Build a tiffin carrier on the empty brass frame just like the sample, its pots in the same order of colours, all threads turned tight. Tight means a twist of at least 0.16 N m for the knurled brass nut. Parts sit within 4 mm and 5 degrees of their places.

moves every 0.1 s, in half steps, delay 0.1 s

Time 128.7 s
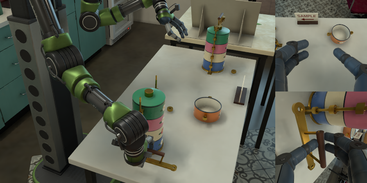C533 R505681436529564571525424560008t500487644i512512645m488512645e436615470 L548636575564569466453500412046t500532645i512469646m488469646e439624600

hold
hold
hold
R499498502
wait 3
L499500502
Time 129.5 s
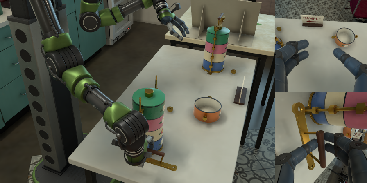C533 R505681436529564571525424560008t500487644i512512645m488512645e436615470 L550636579567567468456500410046t500532645i512469646m488469646e439624599

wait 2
B497499500
B490497501
B479495502
B468492503
B457489504
B449487505
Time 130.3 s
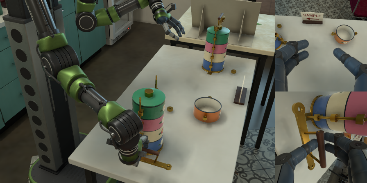C533 R498682438529565571525424560008t500487644i512512645m488512645e428616473 L543637581566567468457500410046t500532645i512469646m488469646e430624601

B442485505
B438484505
B435483506
B435483506
B436484506
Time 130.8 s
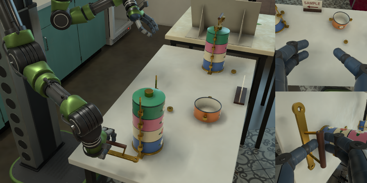C533 R469681446528564571523424560008t500487644i512512645m488512645e399615479 L510636589567567469458500409046t500532645i512469646m488469646e399624608

B439485506
B444486505
B452487504
B461490503
B471493503
